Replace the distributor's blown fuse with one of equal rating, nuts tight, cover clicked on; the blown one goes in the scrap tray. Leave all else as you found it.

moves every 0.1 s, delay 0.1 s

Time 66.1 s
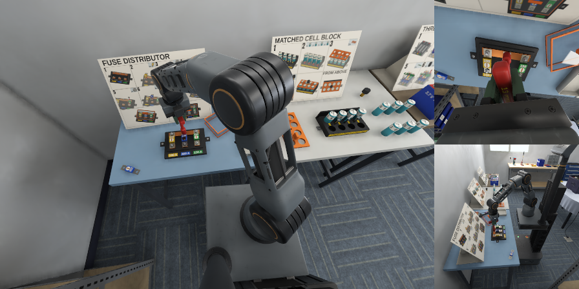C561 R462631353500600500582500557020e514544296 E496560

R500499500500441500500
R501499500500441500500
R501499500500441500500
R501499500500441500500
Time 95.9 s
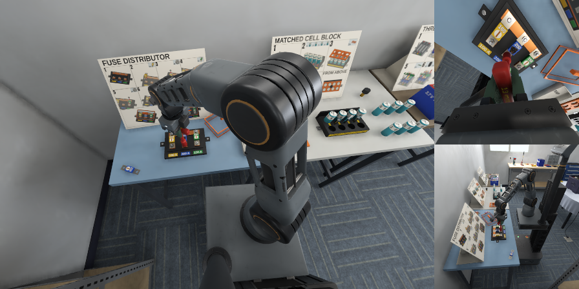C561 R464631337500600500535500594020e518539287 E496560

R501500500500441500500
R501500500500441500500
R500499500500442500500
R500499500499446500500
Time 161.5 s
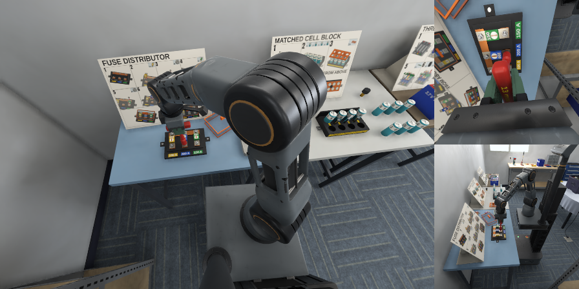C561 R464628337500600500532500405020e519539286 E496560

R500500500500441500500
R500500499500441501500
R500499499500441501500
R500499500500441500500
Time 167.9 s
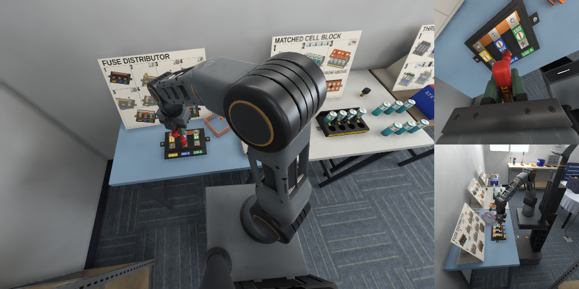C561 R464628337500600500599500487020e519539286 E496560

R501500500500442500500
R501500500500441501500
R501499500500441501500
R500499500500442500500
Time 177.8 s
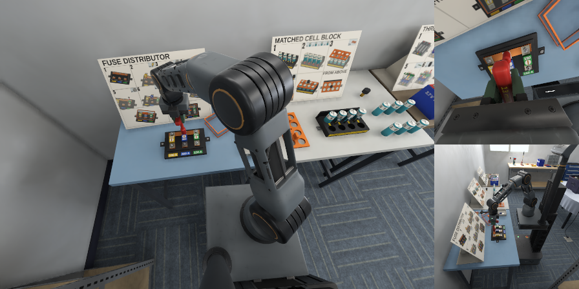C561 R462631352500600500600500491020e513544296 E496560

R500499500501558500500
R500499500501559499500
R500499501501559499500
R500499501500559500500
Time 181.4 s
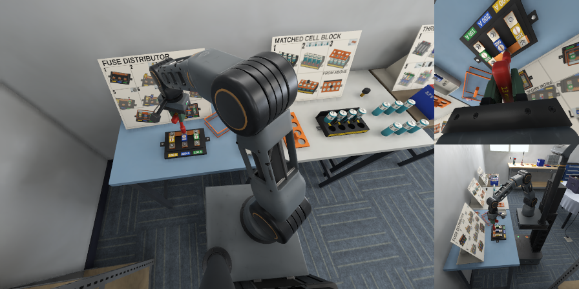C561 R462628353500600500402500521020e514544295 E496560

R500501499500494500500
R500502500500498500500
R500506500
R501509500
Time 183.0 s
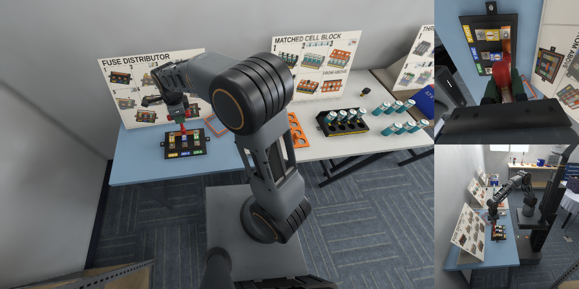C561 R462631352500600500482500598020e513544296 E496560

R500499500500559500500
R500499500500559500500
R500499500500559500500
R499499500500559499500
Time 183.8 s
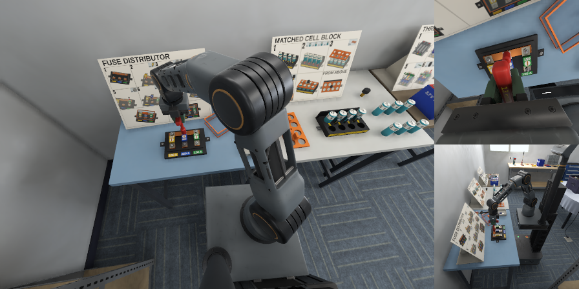C561 R462630352500600500600500497020e513544296 E496560

R500499501500559500500
R500499500501559500500
R500499500501558500500
R500499501501559500500
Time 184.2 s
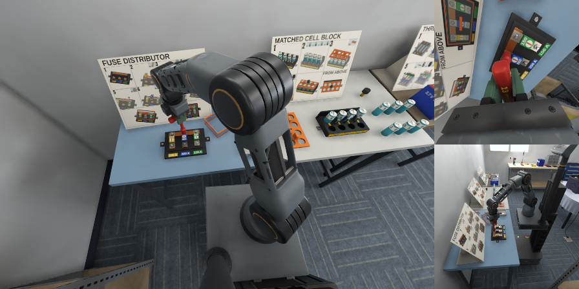C561 R462630353500600500560500420020e513544296 E496560

R500499501500559500500
R500499501500559500500
R501499500501557499500
R501499500501550499500
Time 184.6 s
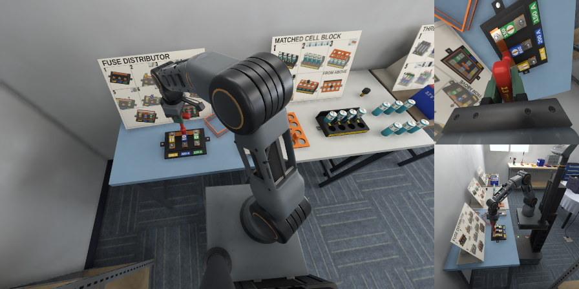C561 R462630353500600500476500403020e513544296 E496560

R501494500500528500500
R501490500500504500500
R500492500500479500500
R499497500500461500500
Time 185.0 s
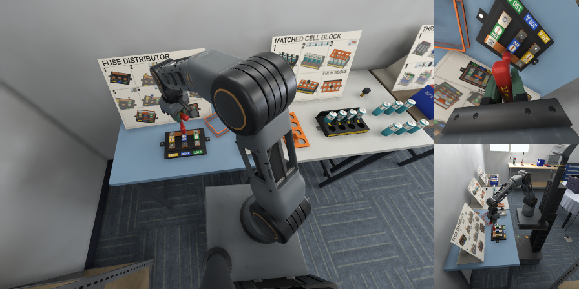C561 R462628353500600500450500414020e514544295 E496560

R499500500500451500500
R500500499500444500500
R500500499500442500500
R500499500499441501500
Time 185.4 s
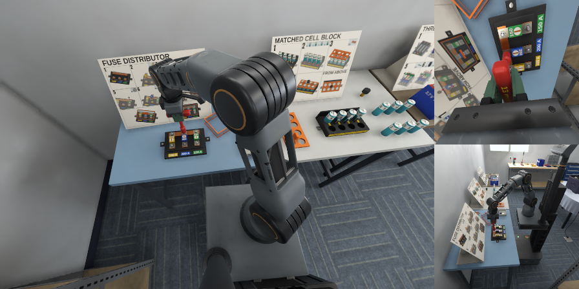C561 R462628353500600500524500403020e514544295 E496560

R500499500499441501500
R501499500500441500500
R501500499500441500500
R500500499500441500500
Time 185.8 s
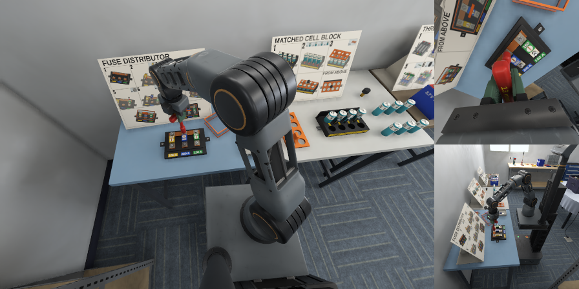C561 R462628353500600500591500458020e514544295 E496560

R500499500500442500500
R500499500499441500500
R501499500499441501500
R501500500500442501500
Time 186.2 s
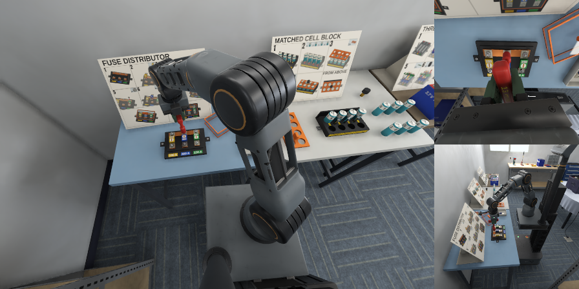C561 R462628352500600500590500544020e514544295 E496560

R501499500500441500500
R500499500500441500500
R500499500500441500500
R501499500500441501500
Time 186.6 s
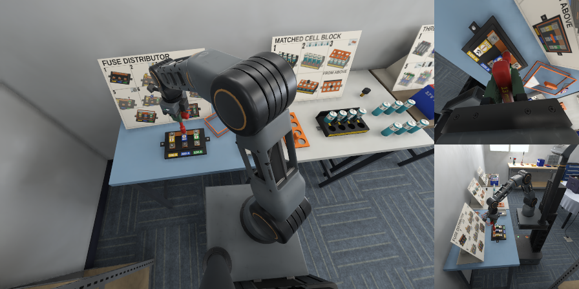C561 R462628352500600500511500599020e514544295 E496560

R500499500499441501500
R500500500500441500500
R500500501500441500500
R501499500500443500500
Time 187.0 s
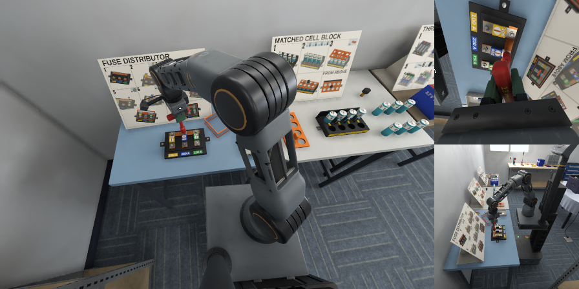C561 R462628353500600500429500571020e514544295 E496560

R501499500500447501500
R500499500500454501500
R500499501500469500500
R500500501500483500500
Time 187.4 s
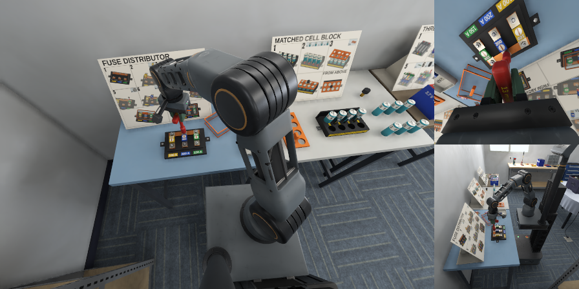C561 R462628353500600500401500512020e514544295 E496560

R500501500
R500502499500499500500
R500505500
R500508500
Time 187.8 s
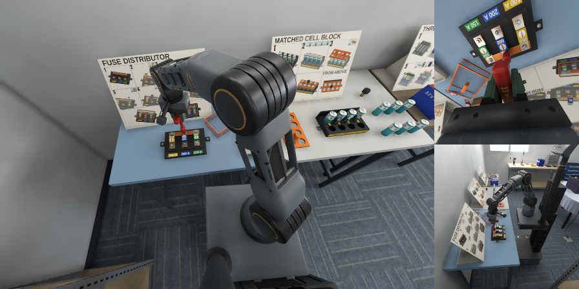C561 R462629353500600500400500507020e514544295 E496560

R501506500
hold
hold
R500499500500522499500
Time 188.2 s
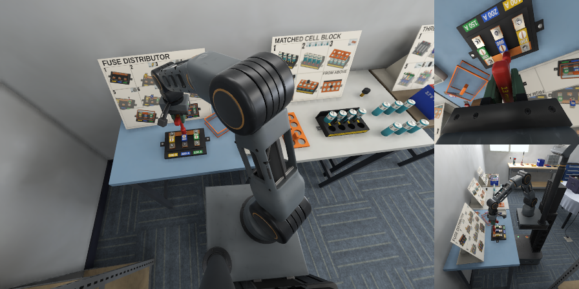C561 R462631353500600500400500507020e514544296 E496560

R500499500500545499500
R500499500500555499500
R501499500500557500500
R501499499500559500500
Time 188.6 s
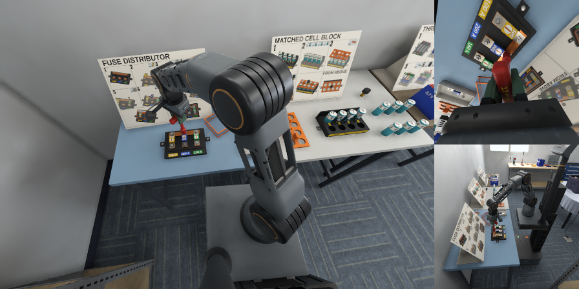C561 R462631353500600500425500566020e513544296 E496560

R500499499500559499500
R500499499500559499500
R500499500500559499500
R500499500500559500500
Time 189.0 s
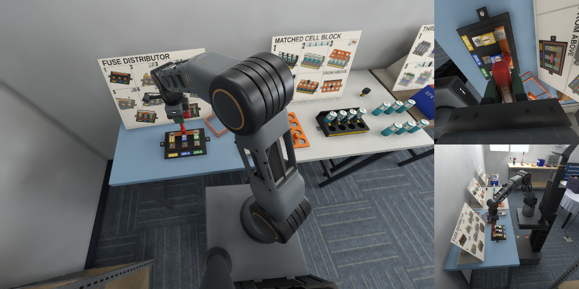C561 R462631352500600500515500599020e513544296 E496560

R500499500500559500500
R500499500500559500500
R500499500500559500500
R500499500500559500500
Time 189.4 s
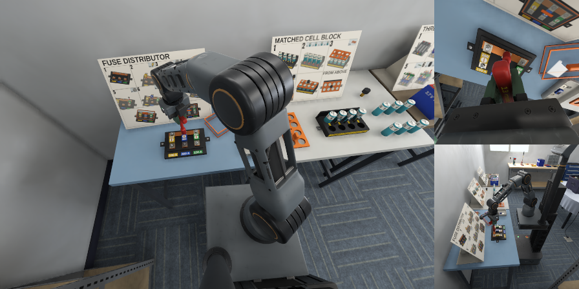C561 R462631352500600500580500559020e513544296 E496560

R499499500500559499500
R499499500500559499500
R500499500501559500500
R500499500501558500500
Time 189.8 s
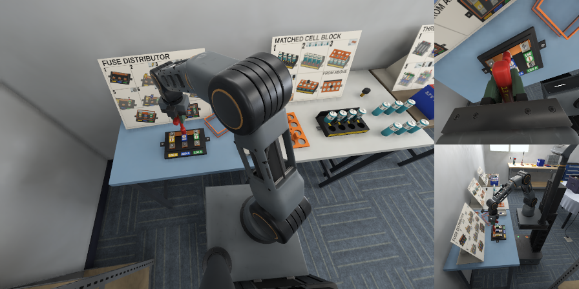C561 R462631352501600499597499474020e513545296 E496560

R500499501501558500500
R500499501500559500500
R500499501501560500500
R500499500501559500500
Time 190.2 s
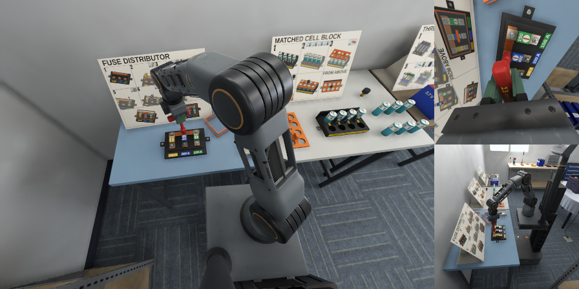C561 R462630353500600499541499409020e513544296 E496560

R500499500501558500500
R501499501500557500500
R501498501500551500500
R500495500501528499500
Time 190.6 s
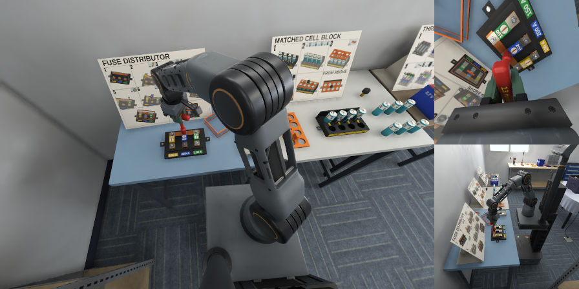C561 R462630353500600499457499410020e513544296 E496560

R500491500501503499500
R500493500500479500500
R500497500500462501500
R500500500500451501500
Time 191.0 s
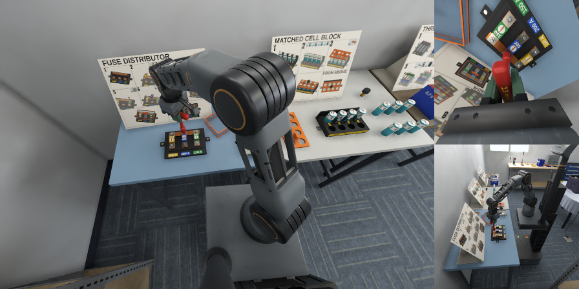C561 R462628353500600500463500407020e514544295 E496560

R500500499500444500500
R500500499499442500500
R500499500499442500500
R500499500500441500500
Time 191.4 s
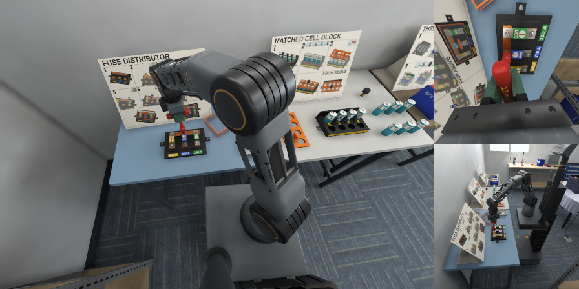C561 R461628353500600500544500410020e514544295 E496560

R501499499500441500500
R500499499500441501500
R500499500499441501500
R501500500499441500500
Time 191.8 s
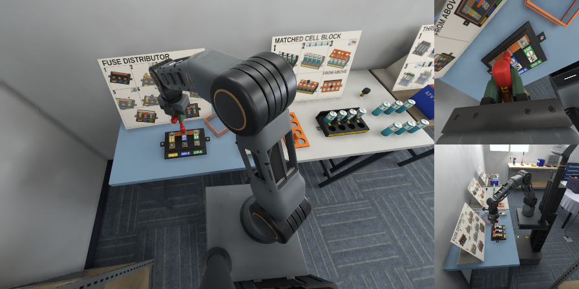C561 R461628352500600500598500479020e514544295 E496560

R501500500500442500500
R501499500500442500500
R500499500500442500500
R500499500500440501500
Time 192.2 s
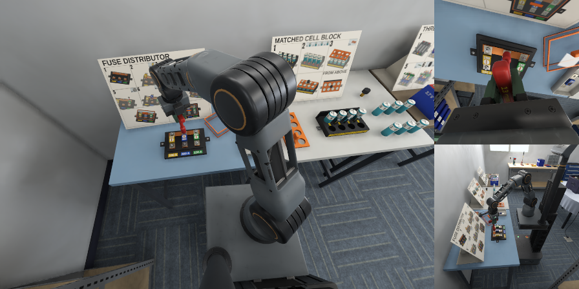C561 R462628353500600500578500562020e514544295 E496560

R500500500500441501500
R501499500500441500500
R501499500500441500500
R500499500500441500500
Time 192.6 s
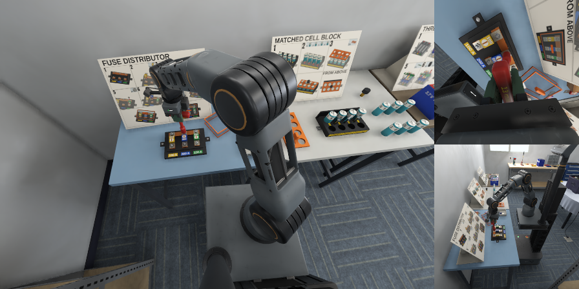C561 R462628352500600500489500599020e514544295 E496560

R500500500500441500500
R500500500499442500500
R500499501499442501500
R500499501500446501500
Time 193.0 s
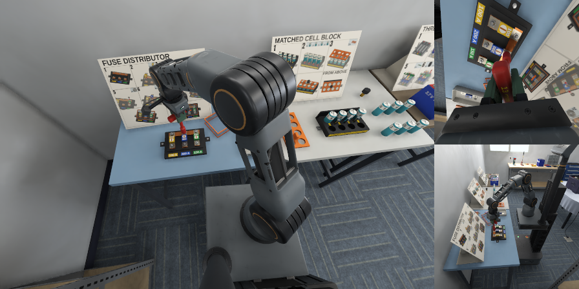C561 R462628353500600500422500563020e514544295 E496560

R501499500500454500500
R500499500500469500500
R500499500500485500500
R500501500500494500500
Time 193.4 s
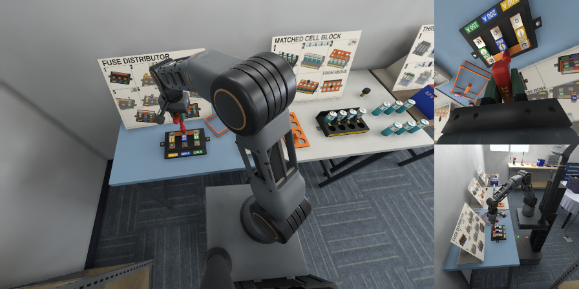C561 R462628353500600500400500508020e514544295 E496560

R500502500500498500500
R500505500
R501507500
R501506500
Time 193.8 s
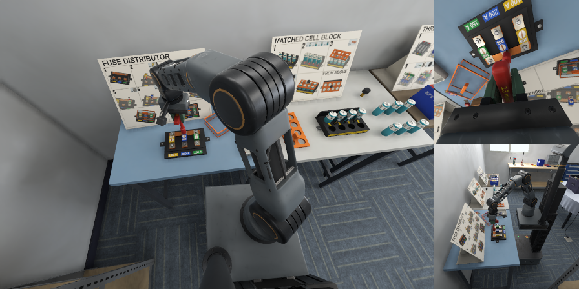C561 R462630353500600500400500506020e513544296 E496560

hold
hold
R500499500500521500500
R501499500500543500500
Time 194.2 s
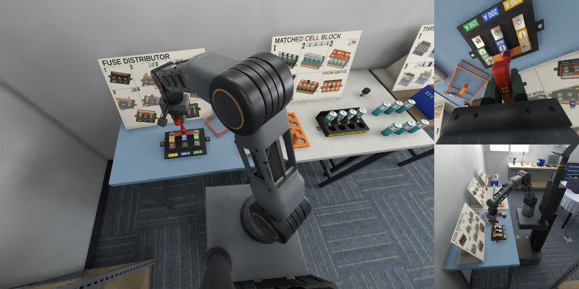C561 R462631353500600500401500511020e513544296 E496560

R501499500500553499500
R500499499500557499500
R500499499500559499500
R500499499500559499500
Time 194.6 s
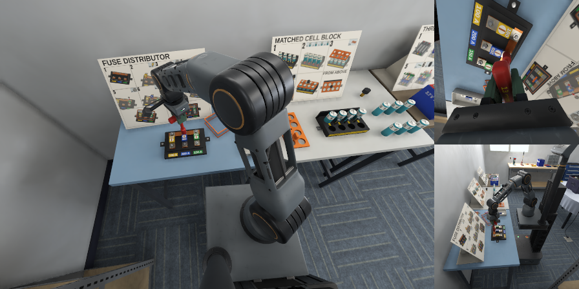C561 R462631353500600500440500580020e514544296 E496560

R500499500500559499500
R500499500500558500500
R500499500500559500500
R500499499500559500500
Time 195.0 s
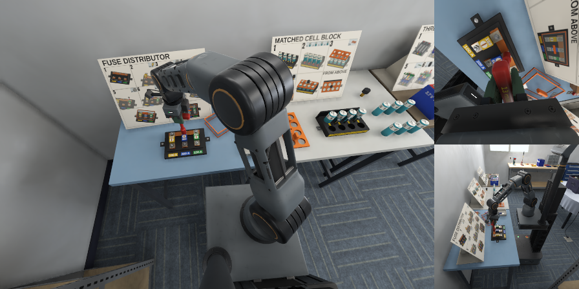C561 R462631352500600500535500594020e513544296 E496560

R500499500500558500500
R500499500500559500500
R499499500500559499500
R499499500500559499500
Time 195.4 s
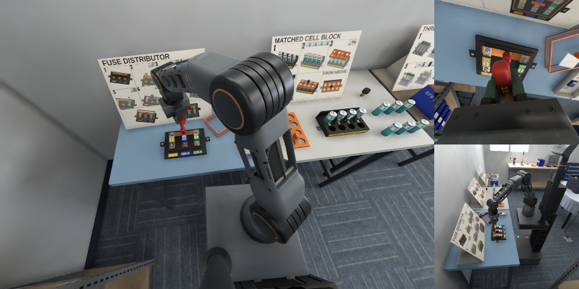C561 R462631352500600500591500542020e513544296 E496560

R500499500500559500500
R500499500501559500500
R500499500501559500500
R500499501500558500500
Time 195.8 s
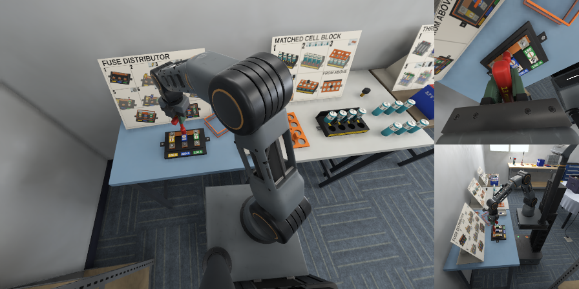C561 R462631352500600500585500447020e513544296 E496560

R500499501500556500500
R500499501501550500500
R500499500501532500500
hold
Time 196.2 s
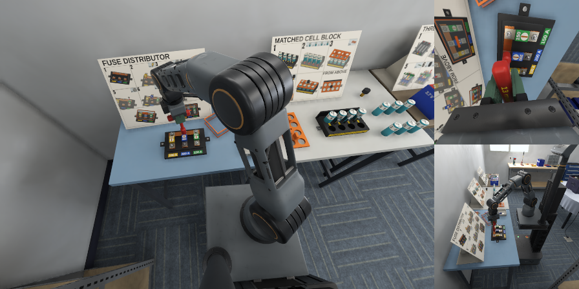C561 R462631353500600500537500407020e513544296 E496560

hold
hold
R500499501500497500500
R500497501500492500500
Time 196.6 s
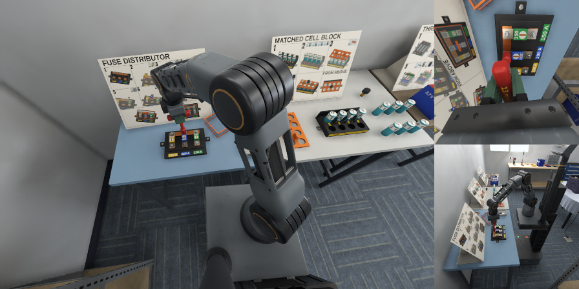C561 R462631353500600500533500406020e513544296 E496560

R500487501500492500500
R502475503500493500500
R510467510500481500500
R519464518500466500500
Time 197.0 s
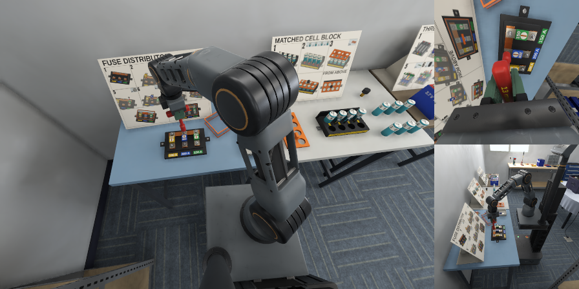C561 R462623354500600500546500411020e515543295 E496560

R529471523500457501500
R537480525500454500500
R540489526500453500500
R541494527500453500500
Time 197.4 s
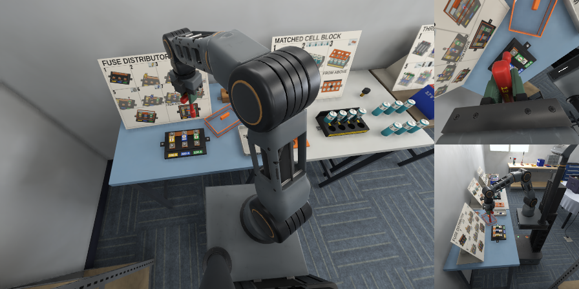C561 R476612364500600500590500457020e520541295 E496560

R541500528500453500500
R540504530500452500500
R537506532500453500500
R535508534501453500500
